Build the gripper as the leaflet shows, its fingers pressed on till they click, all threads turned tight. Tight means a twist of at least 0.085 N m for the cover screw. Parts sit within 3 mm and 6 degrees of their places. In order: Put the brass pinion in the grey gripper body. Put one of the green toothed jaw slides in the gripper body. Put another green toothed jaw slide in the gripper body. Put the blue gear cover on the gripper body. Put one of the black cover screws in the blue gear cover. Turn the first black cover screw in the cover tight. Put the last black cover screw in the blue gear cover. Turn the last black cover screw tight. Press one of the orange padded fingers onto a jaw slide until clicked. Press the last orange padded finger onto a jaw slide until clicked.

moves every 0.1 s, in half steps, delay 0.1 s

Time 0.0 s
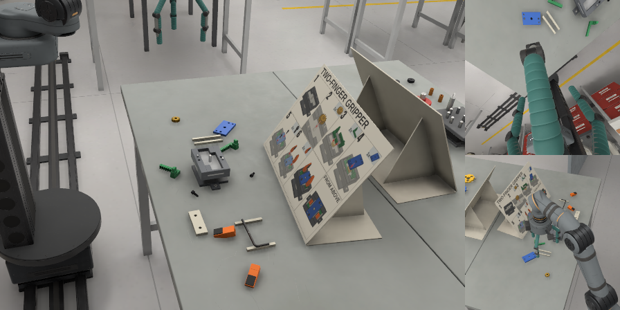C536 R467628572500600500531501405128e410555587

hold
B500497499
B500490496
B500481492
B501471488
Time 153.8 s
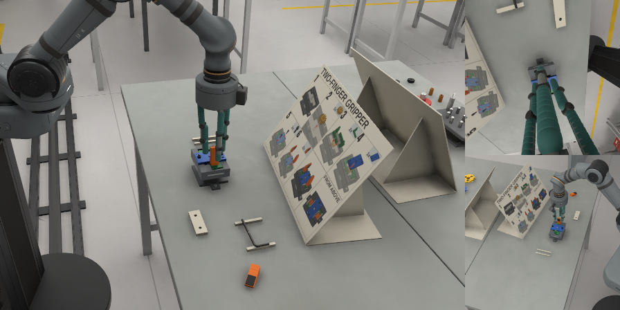C536 R497670491501600498434499425036e447564487

hold
hold
R500480500
R502462494
R509458467498508500500
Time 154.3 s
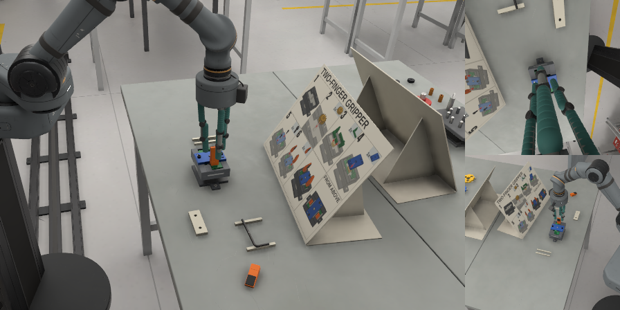C536 R498666491501600498434499425036e446562486

R519470434496516498500
R527492408494520498500
R530512395492524499500
R531524391492526499500
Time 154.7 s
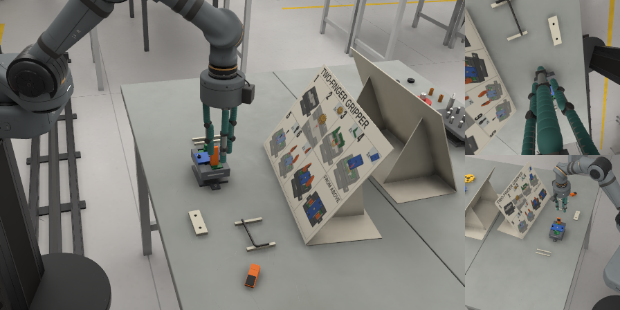C536 R503663473501600494424497436036e448564479

R532530393492526497500
R532532395490524497500
R532532393490524495500
R532532395492524495500
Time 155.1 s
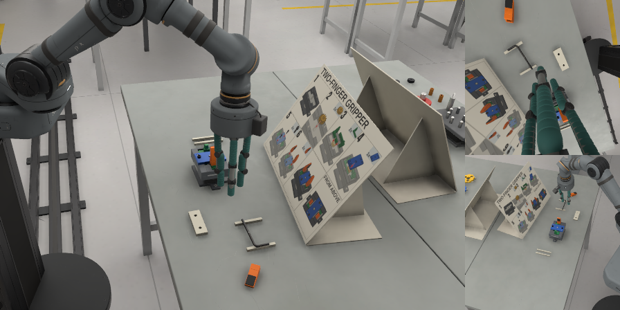C536 R509670450501599488413495451036e455573470

R531532391490524495500
R534532393489524493500
R534530395489524493500
R532528399491522493500
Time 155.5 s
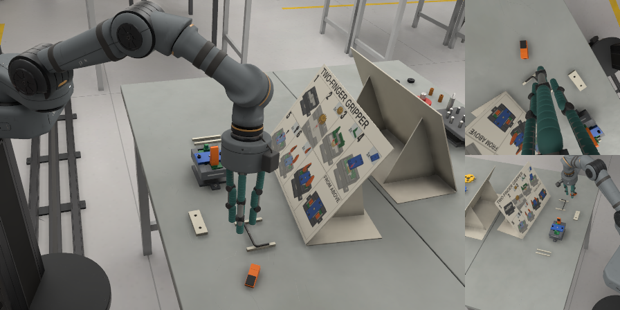C536 R516677427501598482405495468036e462586460

R531528411491520493500
R521528436494514494500
R513524465496508496500
R509514485
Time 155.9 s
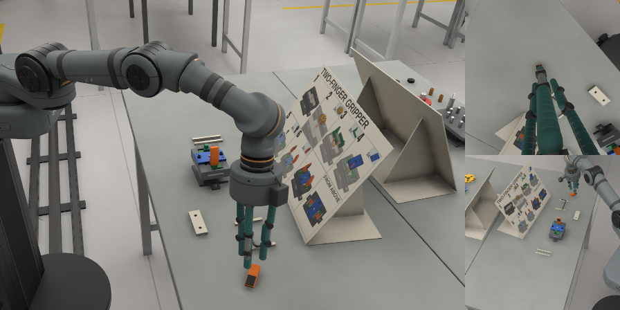C536 R520683413501598479402497479036e466601455

hold
hold
hold
hold
